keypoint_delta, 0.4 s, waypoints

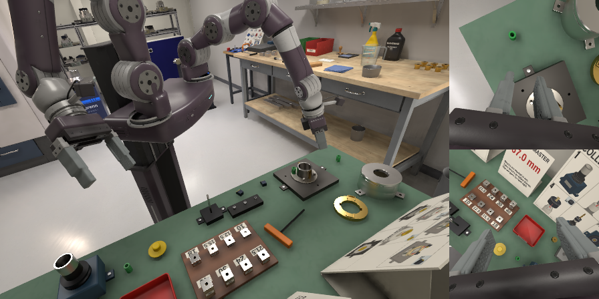R -260 246 346, 52 73 -44, -26 -36 -90, 94. L 302 457 688, 30 95 -3, -13 1 -99, 32. Base. Camera 1420, -6 54 84, 99 12 0

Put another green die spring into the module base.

R500500500500500500500500500 L579521523495503505486504506
